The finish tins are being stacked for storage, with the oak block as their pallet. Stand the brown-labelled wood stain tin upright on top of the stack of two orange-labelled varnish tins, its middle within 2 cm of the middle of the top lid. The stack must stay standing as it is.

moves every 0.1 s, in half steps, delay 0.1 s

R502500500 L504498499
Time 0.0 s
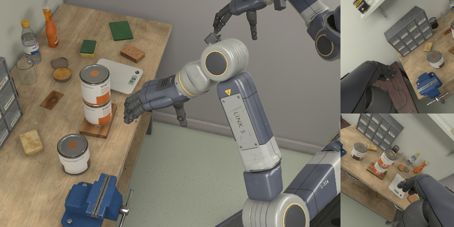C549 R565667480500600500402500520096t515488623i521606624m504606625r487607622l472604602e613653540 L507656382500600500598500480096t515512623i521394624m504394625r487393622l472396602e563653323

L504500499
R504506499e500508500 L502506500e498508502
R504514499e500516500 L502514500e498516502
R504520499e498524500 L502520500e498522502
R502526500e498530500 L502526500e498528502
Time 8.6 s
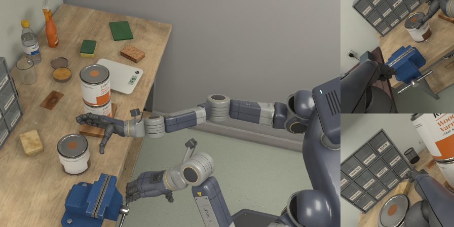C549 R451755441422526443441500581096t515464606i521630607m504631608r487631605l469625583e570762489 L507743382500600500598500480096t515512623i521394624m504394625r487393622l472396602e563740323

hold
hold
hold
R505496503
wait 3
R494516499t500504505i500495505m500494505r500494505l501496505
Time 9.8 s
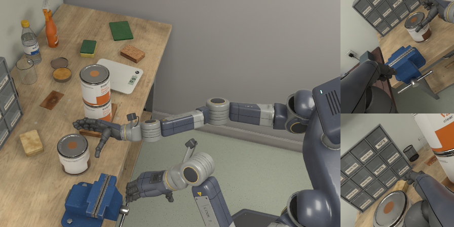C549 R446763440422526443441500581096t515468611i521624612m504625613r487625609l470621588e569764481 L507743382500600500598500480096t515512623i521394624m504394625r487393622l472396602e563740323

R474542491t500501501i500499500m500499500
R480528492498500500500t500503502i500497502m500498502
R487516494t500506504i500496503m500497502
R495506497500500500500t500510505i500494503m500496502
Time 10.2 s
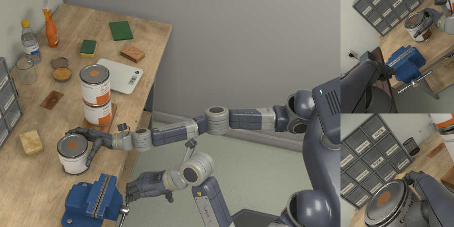C549 R439772437422526443441500581096t515472613i521621614m504623614r487625610l471619590e568762470 L507743382500600500598500480096t515512623i521394624m504394625r487393622l472396602e563740323

Rt500497498i500503498m500501499
Rt500493496i500506497m500503499
Rt500492496
Ri500502499
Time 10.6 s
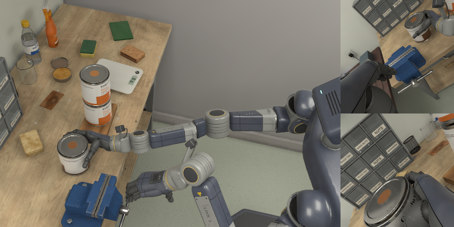C549 R439772437422526443441500581096t515471613i521623613m504623614r487625610l471619590e568762469 L507743382500600500598500480096t515512623i521394624m504394625r487393622l472396602e563740323

hold
R507498503
hold
R507498503
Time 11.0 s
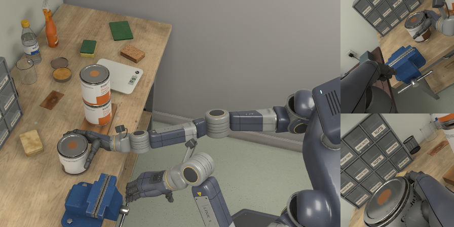C549 R439772437422526443441500581096t515469612i521624612m504624614r487625610l471619590e568762470 L507743382500600500598500480096t515512623i521394624m504394625r487393622l472396602e563740323

hold
hold
hold
Rt500505503i500495504m500495504r500495504l501495505
hold
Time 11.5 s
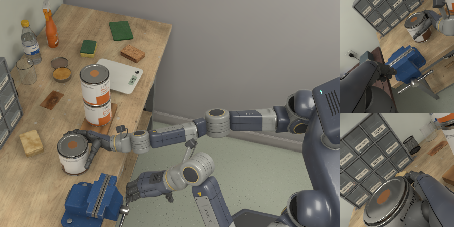C549 R439772437422526443441500581096t515469612i521623613m504624614r487625610l471619590e568762470 L507743382501600500598500480096t515512623i521394624m504394625r487393622l472396602e563740323

Ri500494504m500495504r500495504l500495505
Rt500502502i500494504m500495504r500495504l500495504
Rt500502501i500495503m500495503r500495504l500495504
Rt500502501i500495503m500494503r500494504l500495503
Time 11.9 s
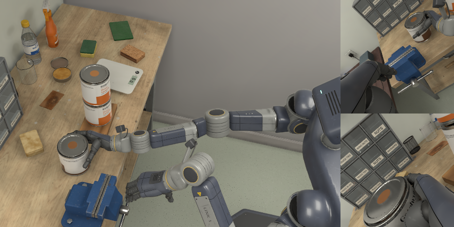C549 R439772437422526443441500581096t515474616i521616618m504617620r487618615l472612597e568762470 L507743382501600500598500480096t515512623i521394624m504394625r487393622l472396602e563740323

Rt500504502i500495503m500494503r500493504l500496503
Rt500504503i500496503m500495503r500493503l500495503
Rt500505503i500496503m500496503r500494503l500496503
Rt500504502i500500499m500495502r500495502l500496503
